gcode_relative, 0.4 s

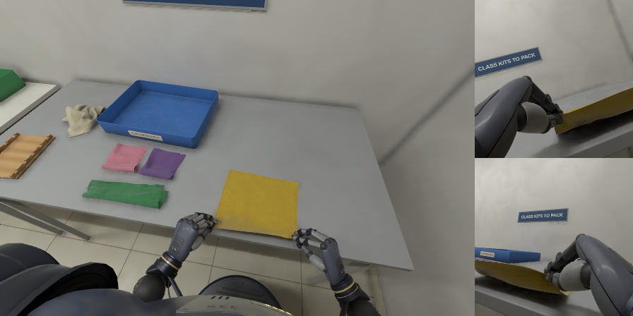R 310 -130 61, 51 77 -39, 61 0 79, 0, tips 13 40 125, 22 47 125, 4 51 126, -13 47 122, -28 49 109. L 310 121 62, 70 -49 -52, -60 -1 -80, 0, tips 14 -39 125, 21 -48 125, 3 -48 126, -13 -47 122, -28 -49 110. Base. Head 10 52. Camera 124 12 642, 60 11 -79, 17 -98 0

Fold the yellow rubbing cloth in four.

T1 G91 G1 X-8.8 Y0.6 Z-5.9 A-0.1 B-0.8 C-0.2 S0.0
T2 G91 G1 X-8.0 Y0.4 Z-6.0 A-0.1 B-0.6 C-0.4 S0.0
